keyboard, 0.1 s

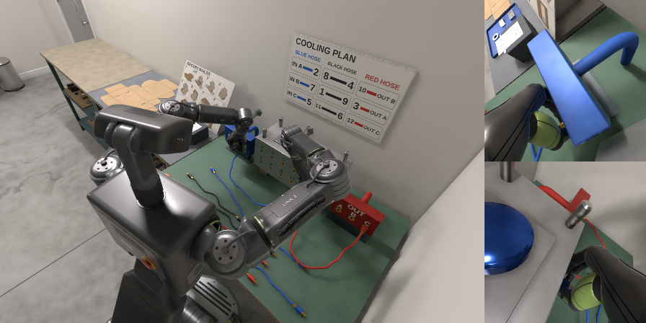R 262 781 687, -7 99 13, 70 14 -70, 8, tips 9 38 122, 24 61 125, 4 63 128, -10 43 56, -22 42 51. L 17 834 930, 28 94 -20, 68 -34 -65, 9, tips 14 -35 124, 24 -61 125, 6 -58 125, -10 -43 56, -22 -42 51. Base. Camera 922, 1 70 71, 100 -2 0

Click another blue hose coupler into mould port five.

R> x8 L> x9
